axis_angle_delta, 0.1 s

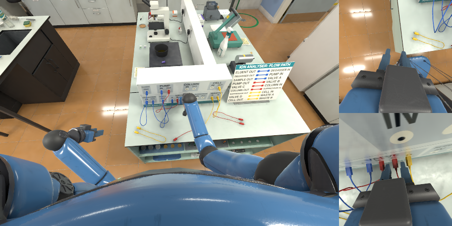R 636 -150 903, 56 0 -83, 0 -100 0, 28. L 382 360 1026, 48 -15 -87, -30 -95 0, 30. Base. Camera 97 -5 1669, 50 -4 -87, -8 -100 0

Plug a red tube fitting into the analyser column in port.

right position: -2.9 0.4 1.3; rotation: -0.26 0.41 0.87 5.2
left position: 0.0 0.0 0.0
base: 0.0 0.0 0.0
